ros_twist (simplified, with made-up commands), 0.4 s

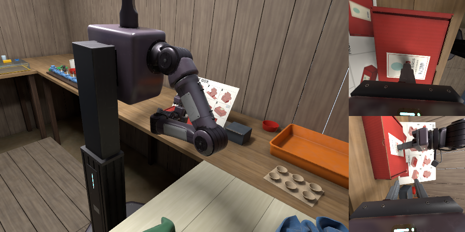R 339 -105 163, 93 16 -34, 34 0 94, 40. L 464 25 96, 0 0 -100, -100 0 0, 0. Base. Camera -549 -746 698, 70 57 -44, 65 -75 6

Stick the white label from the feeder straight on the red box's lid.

right_twist: {linear: {x: 0.002, y: -0.001, z: 0.000}, angular: {x: 0.00, y: 0.00, z: 0.00}}
right_gripper: {position: 0.040}
left_twist: {linear: {x: -0.037, y: 0.001, z: 0.041}, angular: {x: 0.01, y: 0.00, z: 0.00}}
left_gripper: {position: 0.000}
cmd_vel: {linear: {x: 0.000, y: 0.000}, angular: {z: 0.000}}
